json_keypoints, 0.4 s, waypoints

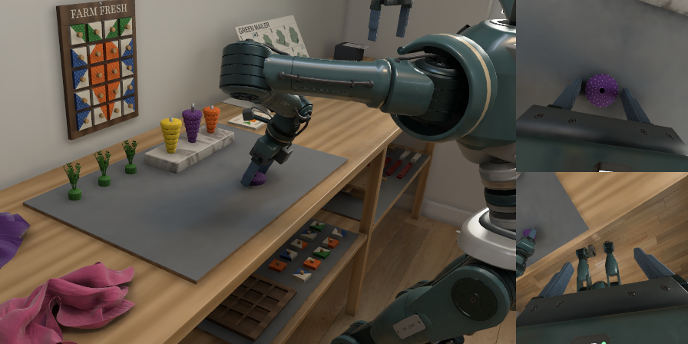R 396 -130 1143, 0 0 -100, 0 -100 0, 110. L 453 241 826, 40 14 -91, 32 -95 0, 72. Base. Camera -383 1031 1366, 66 -63 -42, -67 -74 6
{"right": {"points": [395.6, -130.2, 1263.0, 395.6, -65.1, 1143.1, 395.6, -195.1, 1143.0]}, "left": {"points": [404.8, 224.6, 934.6, 467.6, 197.5, 825.8, 438.4, 284.5, 826.0]}, "base": [0.0, 0.0, 0.000]}

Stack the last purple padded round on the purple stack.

{"left": {"points": [404.8, 224.5, 934.7, 460.4, 218.7, 826.0, 445.6, 263.0, 826.0]}, "base": [0.3, 0.4, -0.001]}
